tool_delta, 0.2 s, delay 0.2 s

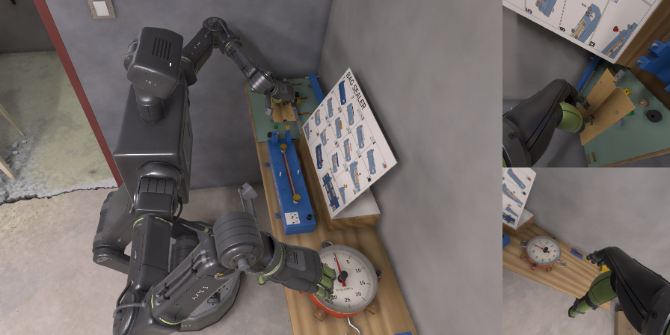R 97 666 258, 0 100 0, 100 0 5, 96, tips 15 -12 123, 21 106 124, 4 106 125, -13 107 122, -28 104 102. L 144 969 1089, -7 88 47, -99 1 -16, 4, tips 15 -33 124, 16 -60 125, 7 -45 63, -10 -43 57, -22 -42 52. Base. Camera 1095, 2 79 62, 100 -3 0

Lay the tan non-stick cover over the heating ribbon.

R499501500500500500500 L573508425500500501496t501488496i501511496m500499499r500500499l500500500 B500500500
